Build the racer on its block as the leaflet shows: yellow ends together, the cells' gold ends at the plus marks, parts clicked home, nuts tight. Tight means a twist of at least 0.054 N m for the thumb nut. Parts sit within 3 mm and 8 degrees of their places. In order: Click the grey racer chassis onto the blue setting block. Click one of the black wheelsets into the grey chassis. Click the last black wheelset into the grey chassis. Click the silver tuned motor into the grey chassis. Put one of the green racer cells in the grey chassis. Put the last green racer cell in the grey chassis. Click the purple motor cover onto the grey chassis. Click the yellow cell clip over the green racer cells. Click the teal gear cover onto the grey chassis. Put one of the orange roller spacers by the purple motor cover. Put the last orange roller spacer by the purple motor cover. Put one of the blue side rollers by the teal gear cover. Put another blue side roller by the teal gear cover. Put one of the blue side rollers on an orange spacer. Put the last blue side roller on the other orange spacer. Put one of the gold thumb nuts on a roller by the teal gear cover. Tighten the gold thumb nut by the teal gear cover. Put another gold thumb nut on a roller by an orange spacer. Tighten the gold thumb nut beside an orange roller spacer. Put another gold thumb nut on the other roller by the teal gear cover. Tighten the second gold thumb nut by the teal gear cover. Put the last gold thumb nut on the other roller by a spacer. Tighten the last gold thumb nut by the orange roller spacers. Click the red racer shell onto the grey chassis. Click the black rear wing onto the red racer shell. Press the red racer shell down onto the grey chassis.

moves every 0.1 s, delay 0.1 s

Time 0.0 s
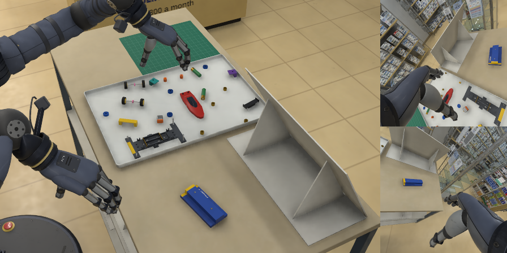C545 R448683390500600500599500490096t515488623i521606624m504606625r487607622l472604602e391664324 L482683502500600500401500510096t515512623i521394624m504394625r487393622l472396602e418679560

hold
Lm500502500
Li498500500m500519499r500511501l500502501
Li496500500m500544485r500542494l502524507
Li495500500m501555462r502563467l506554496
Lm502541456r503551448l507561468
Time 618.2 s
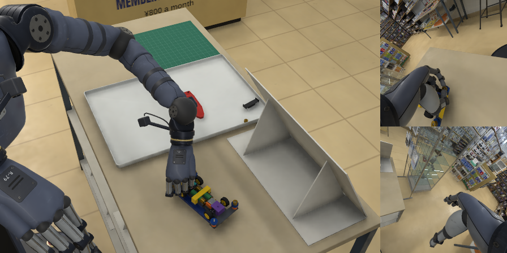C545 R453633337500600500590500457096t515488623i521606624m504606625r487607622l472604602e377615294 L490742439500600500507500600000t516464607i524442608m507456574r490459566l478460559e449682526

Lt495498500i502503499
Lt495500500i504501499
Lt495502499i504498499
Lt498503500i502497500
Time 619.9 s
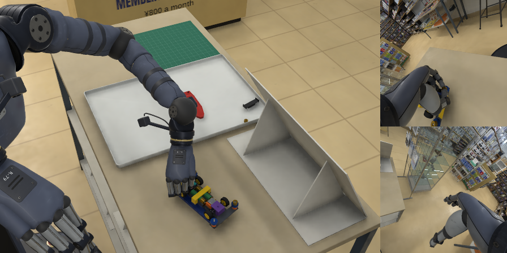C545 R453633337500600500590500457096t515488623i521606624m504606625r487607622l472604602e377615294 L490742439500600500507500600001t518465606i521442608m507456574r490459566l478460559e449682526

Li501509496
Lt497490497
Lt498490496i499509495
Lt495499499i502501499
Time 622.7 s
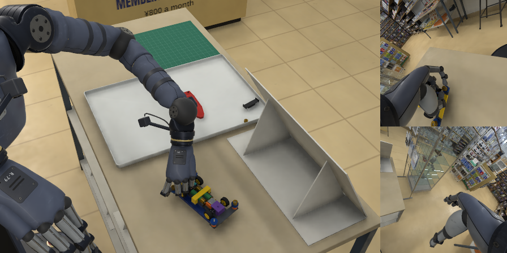C545 R453633336500600500590500457096t515488623i521606624m504606625r487607622l472604602e377615294 L490742439500600500508500600003t510466606i528440608m507456574r490459566l478460559e449682526

Lt510502500i490497500
Lt507500500i494501500
Lt503497499i498505499
Lt501492498i501510498
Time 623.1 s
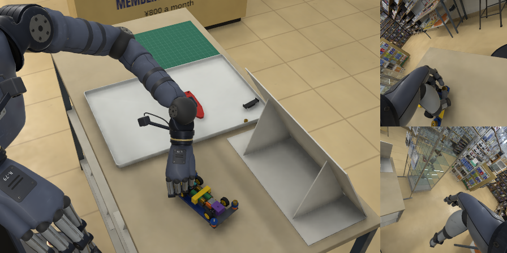C545 R453633337500600500590500457096t515488623i521606624m504606625r487607622l472604602e377615294 L490742439500600500508500600004t520467606i519439607m507456574r490459566l478460559e449682526

Lt500491497i501510497
Lt498493498
hold
L500501500i502508496
Lt498493497
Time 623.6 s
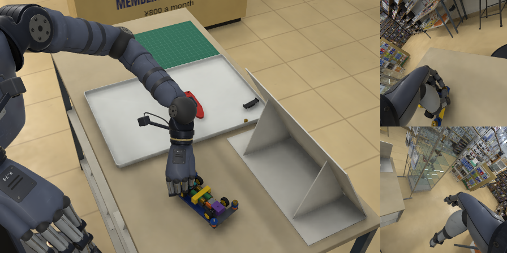C545 R453633337500600500590500457096t515488623i521606624m504606625r487607622l472604602e377615294 L490741439500600500507500600001t519465607i519442608m507456574r490459566l478460559e449682527

hold
Lt497492496
Li502508495
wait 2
Lt496502500i502499500
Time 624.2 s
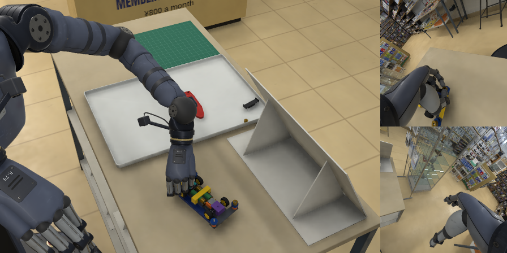C545 R453633337500600500590500457096t515488623i521606624m504606625r487607622l472604602e377615294 L490741439500600500507500600001t518464607i521442608m507456574r490459566l478460559e449682527

Lt495503499i503497499
L500501500i502496500
Lt500502500i499497500
Lt504502500i496498500
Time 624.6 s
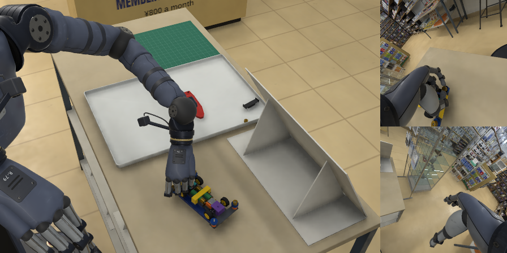C545 R453633337500600500590500457096t515488623i521606624m504606625r487607622l472604602e377615294 L490742440500600500508500600004t514467606i524440607m507456574r490459566l478460559e449682526

Lt506501500i495499500
Li496500500
Lt502498500i498503499
Lt501494499i501508498
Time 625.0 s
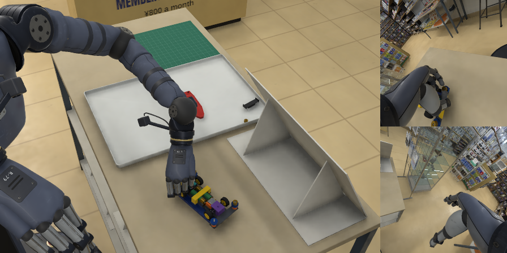C545 R453633337500600500590500457096t515488623i521606624m504606625r487607622l472604602e377615294 L490742439500600500508500600006t519468606i518438608m507456574r490459566l478460559e449682526

Lt500490498i501511497
Lt498492497i501509497
Lt498493497
hold
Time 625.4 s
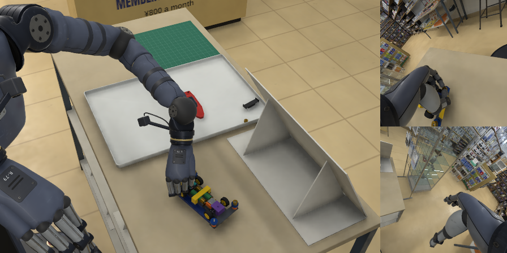C545 R453633337500600500590500457096t515488623i521606624m504606625r487607622l472604602e377615294 L490741439500600500508500600001t519465606i519442608m507456574r490459566l478460559e449682526

Li502508496
hold
Lt498492496
hold
Li502508496
hold
Lt499493497i501506497
Lt498498498i500502498
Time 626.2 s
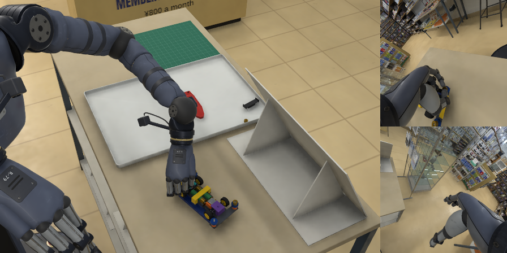C545 R453633337500600500590500457096t515488623i521606624m504606625r487607622l472604602e377615294 L490741439500600500507500600001t519465606i521442608m507456574r490459566l478460559e449682527

Lt497502499i501497499
Lt497503500i501496500
hold
Lt501502501i498497501
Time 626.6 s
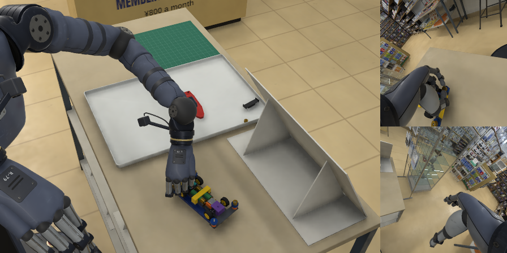C545 R453633337500600500590500457096t515488623i521606624m504606625r487607622l472604602e377615294 L490742439500600500508500600005t516467606i522439608m507456574r490459566l478460559e449682526

Lt502501500i497499500
Lt503501500
Lt499500500i500499500
Lt500502500i499499500m499501501r500501500
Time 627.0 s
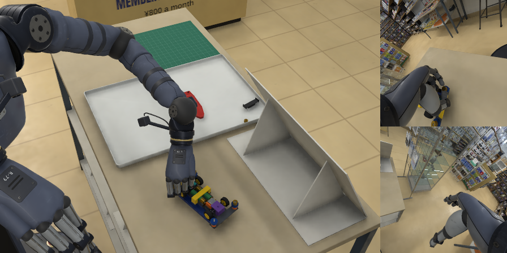C545 R453633337500600500590500457096t515488623i521606624m504606625r487607622l472604602e377615294 L490742439500600500508500600007t517468606i520437608m507456574r490459566l478460559e449682526

Li498499500l501501500
Lt501496500i499504500
Li500505500
Lt500496500i500505500
Lt499498500i500505500
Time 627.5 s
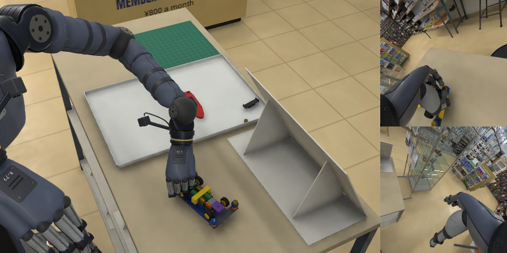C545 R453633337500600500590500457096t515488623i521606624m504606625r487607622l472604602e377615294 L490742439500600500508500600002t518466606i518440608m506457574r490460566l479461559e449682526

Lt499503500i500503500
Lt500501499i500502499m500500499
Lt501498498i501504497m500500497r500499498l500499498
Lt501495497i501505496r500500497
Lm500500497r500500497l501500497
Lt500495498i501506497m500500497r500500497l501500498
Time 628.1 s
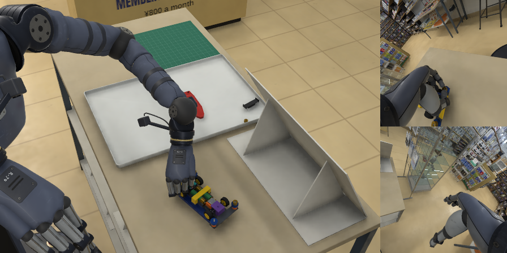C545 R453633337500600500590500457096t515488623i521606624m504606625r487607622l472604602e377615294 L490742439500600500508500600001t518466605i518443607m506457572r490460564l479460557e449682526

Lm500500497r500500497l501500498
Lm500500497r500500497l500500498
Lm500500497r500500497l500500498
Lm500500497l500500498
